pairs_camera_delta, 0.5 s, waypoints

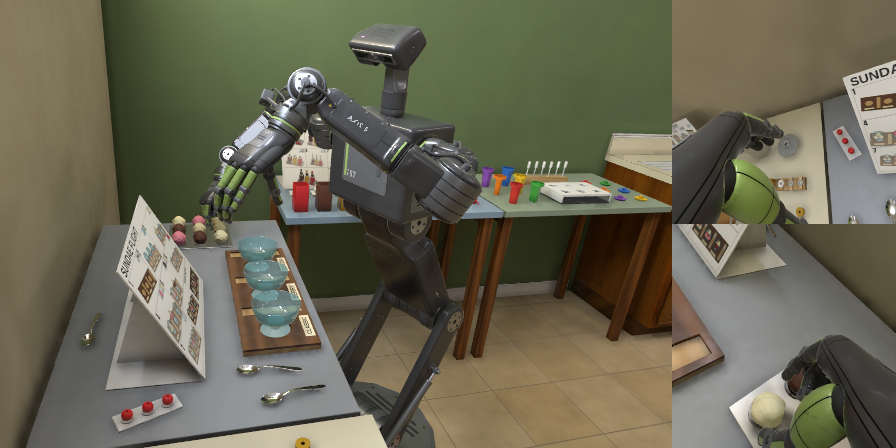R -379 -3 1658, 18 95 25, -69 30 -65, 36, tips 15 12 125, 15 82 125, 6 44 74, -10 40 66, -21 39 60. L -152 -33 895, -8 92 38, 76 -19 62, 96, tips 15 12 123, 21 -106 124, 4 -106 125, -13 -107 122, -28 -104 102. Base. Camera 722, 8 -92 -38

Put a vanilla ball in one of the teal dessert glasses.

R: position x=-3 y=+36 z=+14 rotation rx=+0.0 ry=+0.1 rz=+0.1 grip=-1 thumb thumb_x=+0 thumb_y=+0 thumb_z=+0 index index_x=+0 index_y=+0 index_z=+0 middle middle_x=+0 middle_y=+0 middle_z=-1 ring ring_x=+0 ring_y=+0 ring_z=+0 little little_x=+0 little_y=+0 little_z=-1 | L: position x=-1 y=+0 z=+0 rotation rx=+0.0 ry=+0.0 rz=-0.1 | base forward=+0 left=+0 turn_left=+0.0
